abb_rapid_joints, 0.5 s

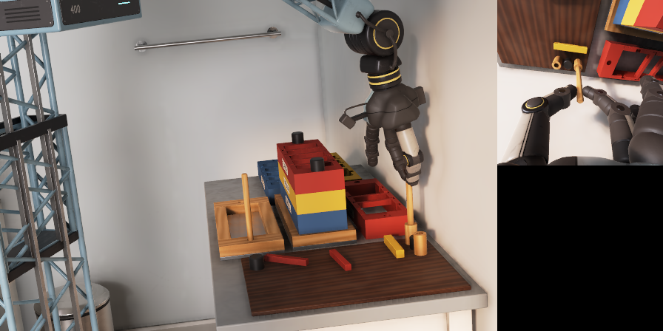R joints 38 84 54 87 -80 42 -77, 819 -4 154, 15 16 -98, -51 86 6, 7, tips 0 -17 176, 30 110 168, 0 13 178, -30 110 168. Torso joints 818. Base. Camera 1041 -1423 537, -35 91 -24, 94 33 -9
MoveAbsJ [38.2,84.1,54.2,86.9,-79.6,42.3,-77.0], vmax, fine, tool0;
g_MoveTo 7.3;
Set_thumb [0.0,-17.2,175.8];
Set_index [30.3,109.6,168.4];
Set_middle [0.0,13.5,178.4];
Set_ring [-30.3,109.6,167.8];
Set_torso [818.4];
Set_base [0.0,0.0,0.0];

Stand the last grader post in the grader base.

MoveAbsJ [38.9,81.5,55.2,88.6,-77.8,43.4,-77.2], vmax, fine, tool0;
g_MoveTo 0.0;
Set_thumb [0.0,-11.9,174.2];
Set_index [30.3,100.5,173.1];
Set_middle [0.0,5.5,175.3];
Set_ring [-30.3,100.3,172.9];
Set_base [0.1,0.0,0.0];
